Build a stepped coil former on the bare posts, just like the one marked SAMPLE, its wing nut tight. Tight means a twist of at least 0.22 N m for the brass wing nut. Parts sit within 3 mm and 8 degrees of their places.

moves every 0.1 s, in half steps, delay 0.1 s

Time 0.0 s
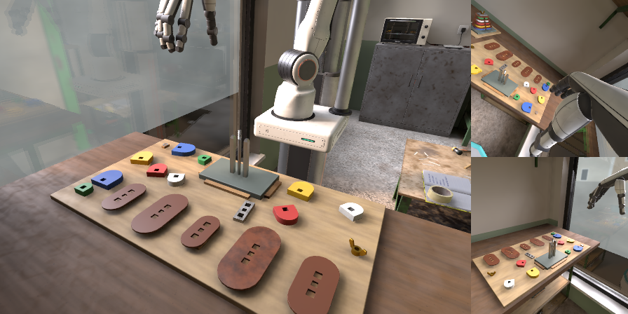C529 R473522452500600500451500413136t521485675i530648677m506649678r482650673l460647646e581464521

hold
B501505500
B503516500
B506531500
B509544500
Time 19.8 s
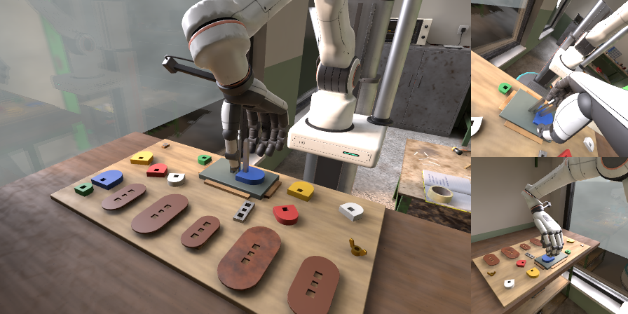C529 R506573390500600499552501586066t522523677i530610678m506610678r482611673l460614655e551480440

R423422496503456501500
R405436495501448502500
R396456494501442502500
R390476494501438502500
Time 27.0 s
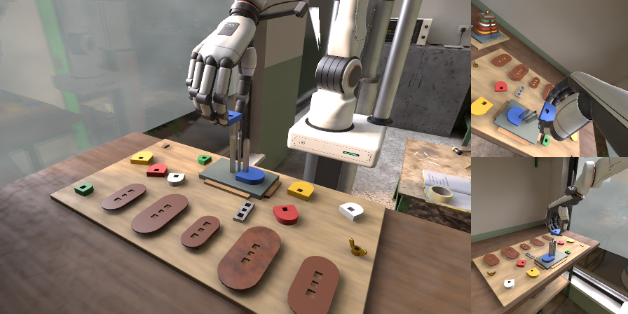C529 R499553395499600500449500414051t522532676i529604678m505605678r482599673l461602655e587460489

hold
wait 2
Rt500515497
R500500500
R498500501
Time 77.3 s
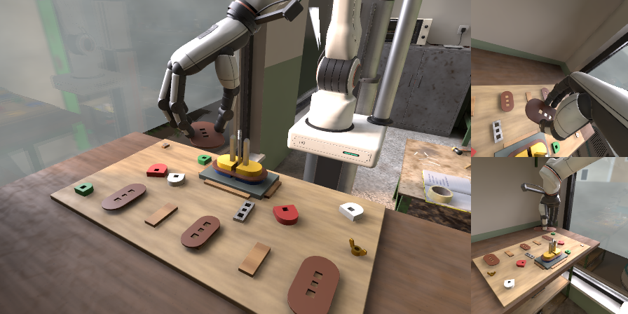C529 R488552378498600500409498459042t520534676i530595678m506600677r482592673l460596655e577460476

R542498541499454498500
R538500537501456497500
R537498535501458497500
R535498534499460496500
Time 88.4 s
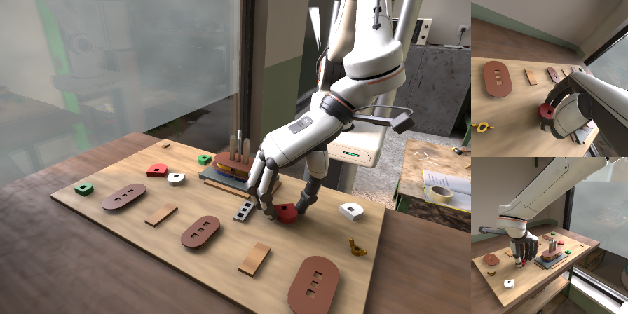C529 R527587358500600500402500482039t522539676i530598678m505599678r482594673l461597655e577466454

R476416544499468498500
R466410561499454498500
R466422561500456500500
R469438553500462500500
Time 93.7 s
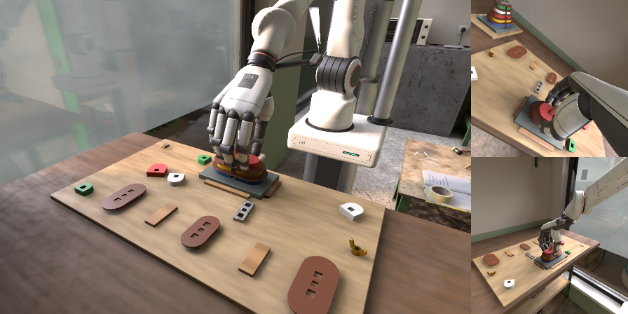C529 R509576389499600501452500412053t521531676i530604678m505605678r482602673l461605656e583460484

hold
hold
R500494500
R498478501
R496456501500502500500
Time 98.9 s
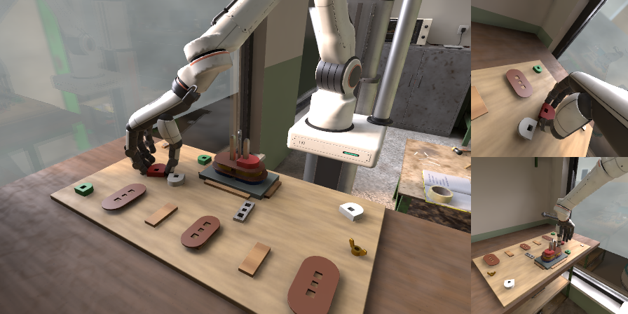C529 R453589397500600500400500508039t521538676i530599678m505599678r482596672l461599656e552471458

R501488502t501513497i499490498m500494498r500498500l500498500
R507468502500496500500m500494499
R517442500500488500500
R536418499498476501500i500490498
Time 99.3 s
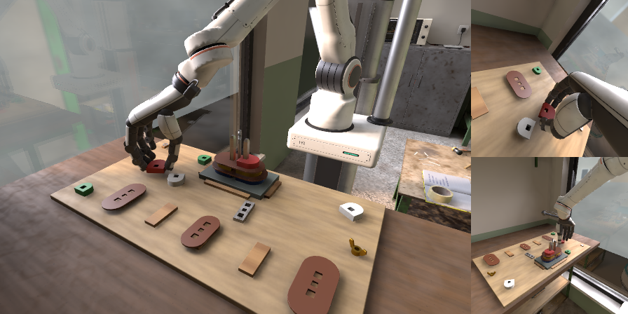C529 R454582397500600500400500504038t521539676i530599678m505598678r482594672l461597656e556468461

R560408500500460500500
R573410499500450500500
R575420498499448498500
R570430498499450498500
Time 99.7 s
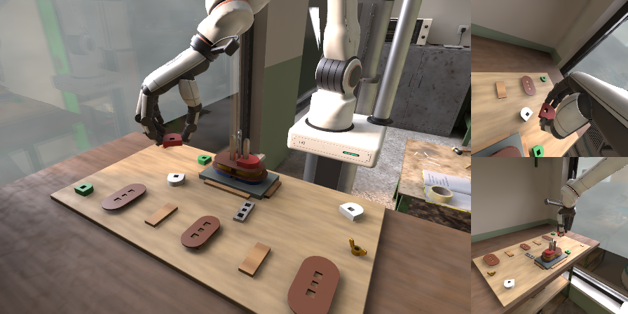C529 R467565396499600500403499474038t521539676i530598678m506598678r482594672l461597656e567462471

R568442499499452498500
R570454498499450496500
R573466499499450496500
R575480498499450496500
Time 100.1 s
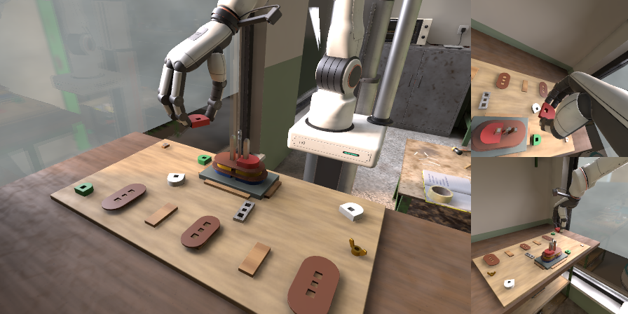C529 R484553396498600500423499437038t521539676i530598678m506598678r482594672l461597656e583460485

R574492497499450496500
R561498497500456496500
R545500499500468496500
R526508500498482494500
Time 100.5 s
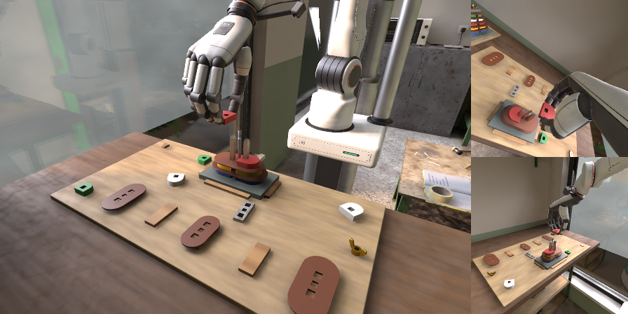C529 R496552395498600501445499417038t521539676i530598678m506598678r482594672l461597656e587460489

R509516501
R503514501
hold
hold
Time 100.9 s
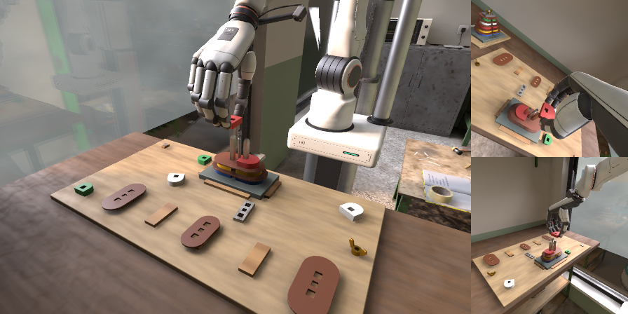C529 R499555395500600500449500414038t521539676i530598678m506598678r482594672l461597656e588460489

R501504502
R501512502500502500500
R501518502
R501520502
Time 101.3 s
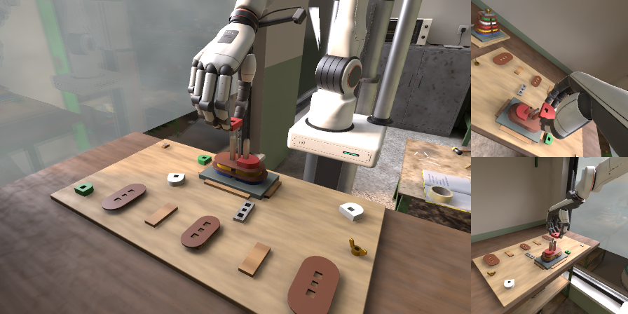C529 R499556396500600500448500415038t521539676i530598678m506598678r482594672l461597656e587460488

R501520502
R500520500
R500520500
R501520502
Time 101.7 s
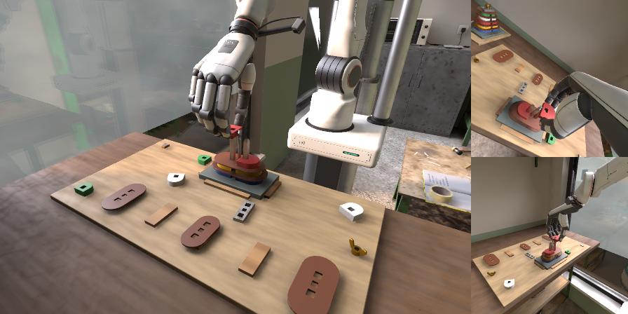C529 R499561395501600500448500415038t521539676i530598678m506598678r482594672l461597656e586460487

R501522502
R501530502
R501540502
R501546502
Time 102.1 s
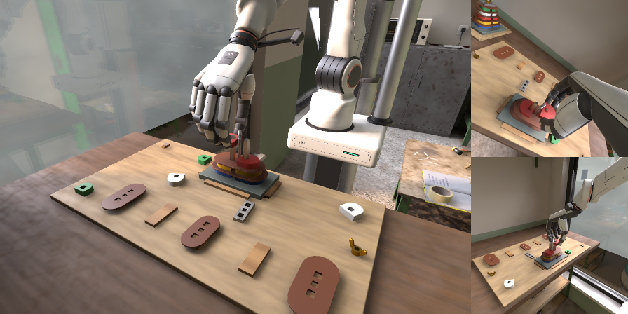C529 R499567396501600500448500415038t521539676i530598678m506598678r482594672l461597656e584460486

R501538502
R500526500
R500514500
R501508502
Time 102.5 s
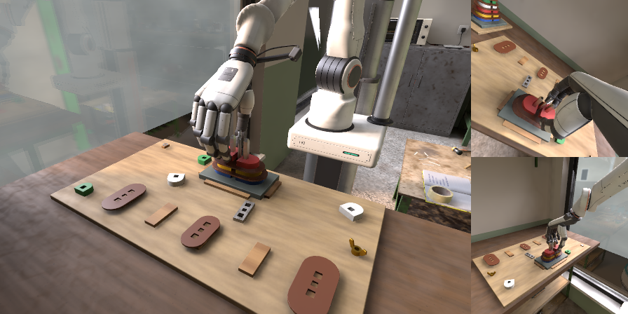C529 R499575395501600500448500415038t521539676i530598678m506598678r482594672l461597656e581460483

R501506502
R501504502
R500502500
hold
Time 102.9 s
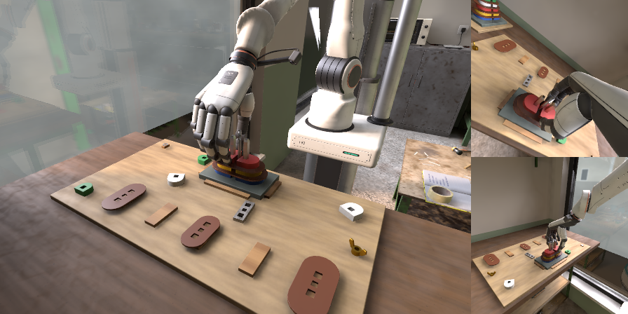C529 R499576396500600500448500415038t521538676i530598678m506598678r482594672l461597656e580460483

hold
hold
Rt500507499i500495499m500497499
Rt501500500i500499500m500499500
Rt500499500i500501500m500501500r500501500l500501500
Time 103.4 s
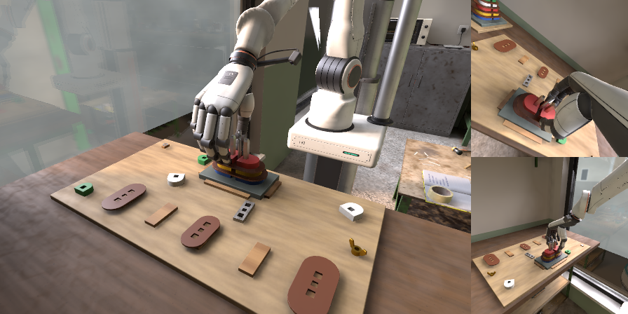C529 R499576395500600500448500415039t521538676i530598678m505598678r482594672l461597656e580460483

Rt500499500i500502500m500502500r500502500l500502500
Rt500499500i500503500m500503500r500503500l500503500
Rt500498500i500503500m500503500r500504500l500504500
Rt500493500i500505500m500505500r500509500l500509500
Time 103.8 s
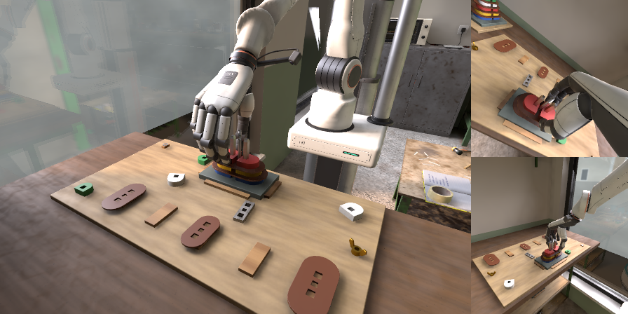C529 R499576395500600499448500415044t522536676i530601678m505600678r482597672l461599656e580460483

Ri500503500l500509500
hold
Rt500498500r500502500
hold
R501498502
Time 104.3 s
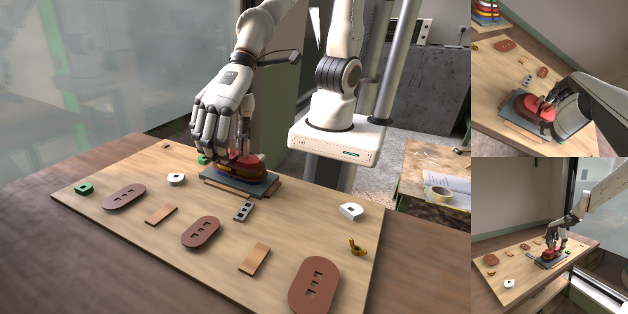C529 R499576395500600500448500415054t521529676i530605678m505605678r482605672l461608656e580460483

R501490502
R501476502
R502454499t500499500
R503430497500498500500
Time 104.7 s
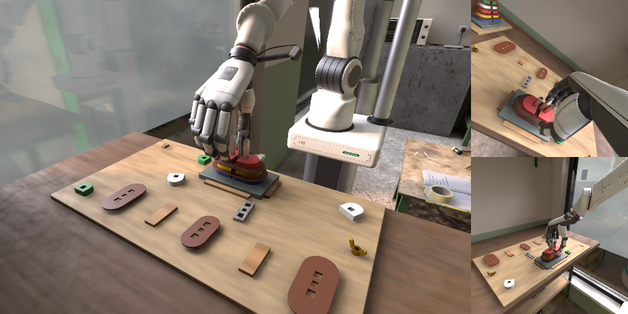C529 R499573396500600499448500415054t521529676i530605678m505605678r482605672l461609656e581460484

R508418482500490500500
R515420462500478500500
R526436436502462499500
R535460415500450500500
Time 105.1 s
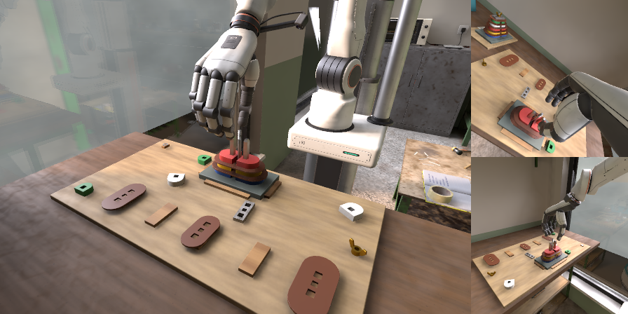C529 R502555388499600500463500407055t521528676i530605678m505605678r482605672l461609656e583460485

R541482402499442498500
R543494397499440498500
R544498394497440499500
R545500396497440497500
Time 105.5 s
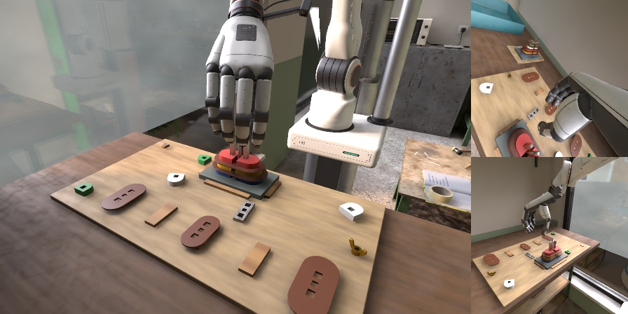C529 R511552366499600501506501400055t521528676i530605678m505605678r482605672l461609656e572462472

R545506396497438497500
R543516397495440498500
R543530401494444496500
R540550407497446497500
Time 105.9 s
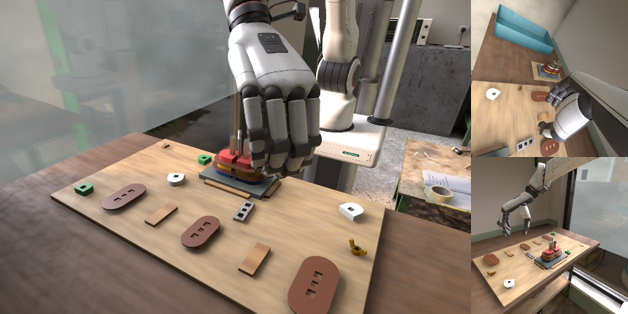C529 R521555343500600500550500413055t521528676i530605678m505605678r482605672l461609656e559471451

R538566412497448497500
R536572417497452497500
R533574425497456497500
R526572440497464499500
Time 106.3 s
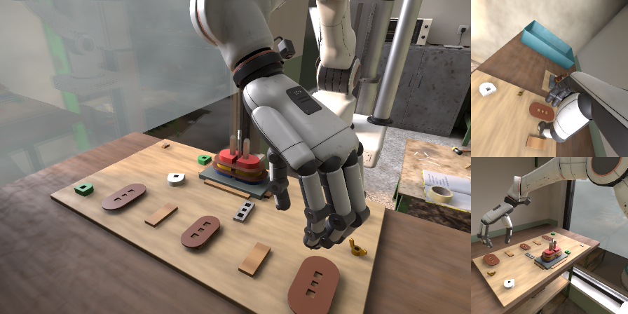C529 R528568327501600500576499435055t521528676i530605678m505605678r482605672l461609656e552484434

R521572455497474499500
R513552473497486499500
R505530491497494499500
R500510500
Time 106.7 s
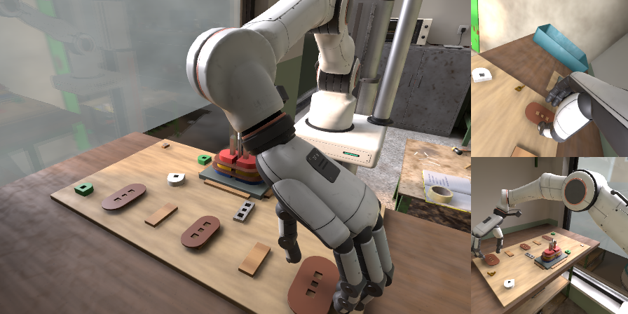C529 R532582318501600500586499449055t521528676i530605678m505605678r482605672l461609656e548501421

hold
hold
hold
hold
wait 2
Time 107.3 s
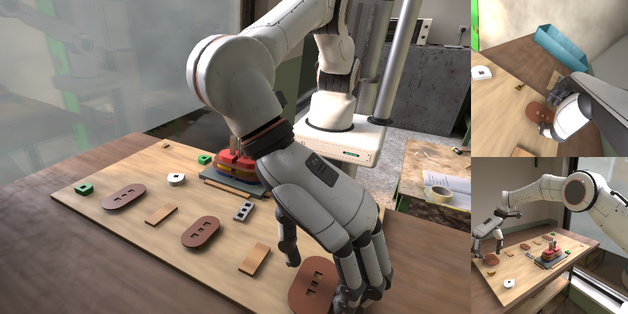C529 R532582318502600499586498449055t521528676i530605678m505605678r482605672l461609656e548502420

R500496504
hold
hold
hold
R501504502
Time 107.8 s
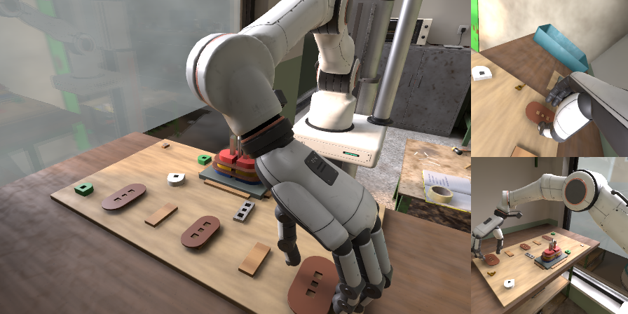C529 R532582318502600499586498449055t521528676i530605678m505605678r482605672l461609656e548501421

R501508502
R501512502
R501510502
R501510502
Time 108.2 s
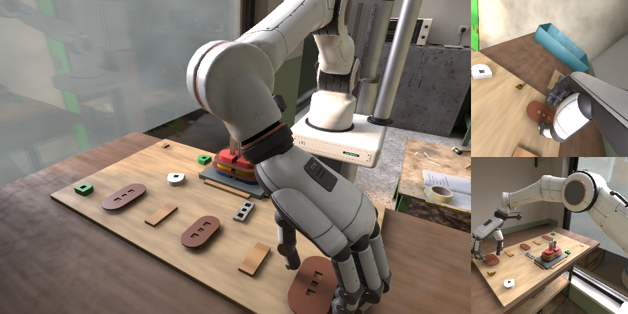C529 R532585318502600499586498449055t521528676i530605678m505605678r482605672l461609656e548502420

R501508502
R501506502
R501504502
hold
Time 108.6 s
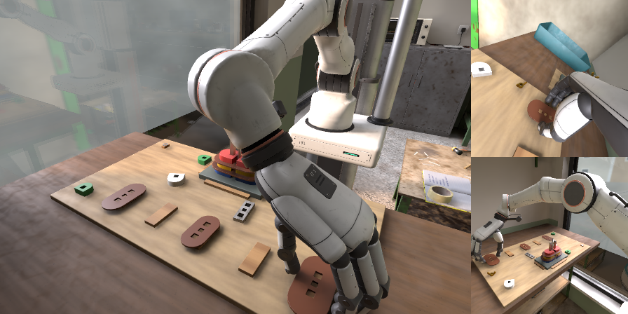C529 R532587318502600499586498449055t521528676i530605678m505605678r482605672l461609656e548502420

hold
hold
R499496503t500504500i500495500m500495500r500495500l500497500
hold
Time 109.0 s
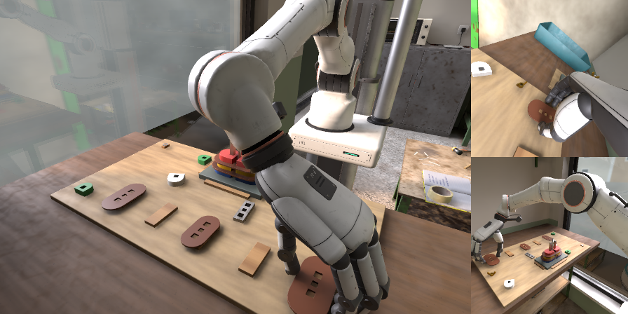C529 R532587318502600499586498449055t521528676i530605678m505605678r482605672l461609656e548502420

R499496503i500495500m500495500r500495500l500497500
Rt500503500i500495500m500495500r500495500l500497500
Rt500503500i500495500m500495500r500495500l500497500
Ri500495500m500495500r500495500l500496500
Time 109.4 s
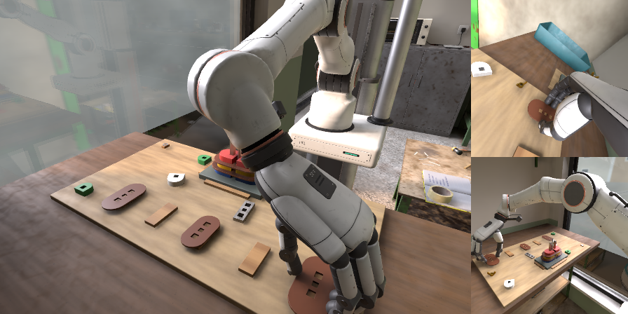C529 R532586318502600499586498449042t522533676i530597678m505597678r482597672l461604656e548502420

Rt500503500i500495500m500499500r500495500l500496500
Rt500503500i500495500m500501500r500495500l500496500
Rt500504500i500495500r500495500l500495500
Rt500504500i499500500r500495500l500495500
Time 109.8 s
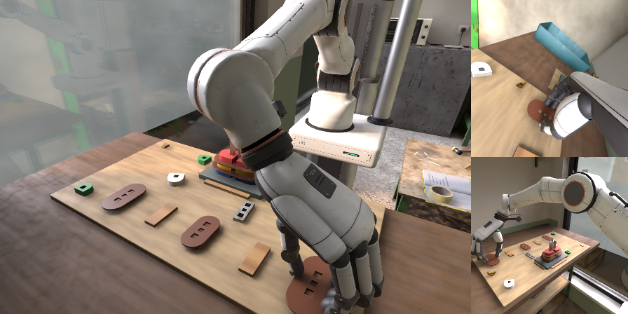C529 R532586318502600499586498449037t522536676i530592678m505597678r482591672l461599656e548502420

Rt500501500i500499500m500499500r500497500l500493499
R501498502t500506499i500496499m500497499
R501492502t501511498i500493498m500496499
R500482504t501514497i499491498m500496499
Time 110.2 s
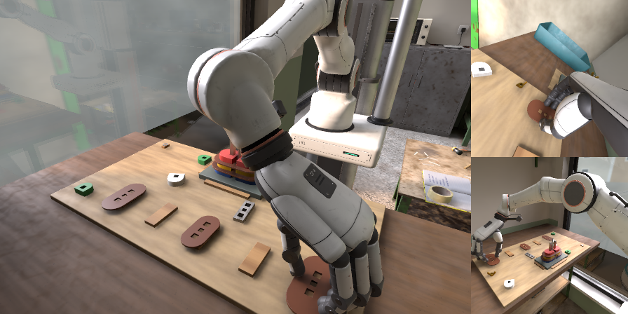C529 R532586318502600499586498449036t521537677i530592678m505596678r482588672l461592655e548502420

R495456515500506500500
R491434527500514500500
R484422545500526500500
R477424561500536500500
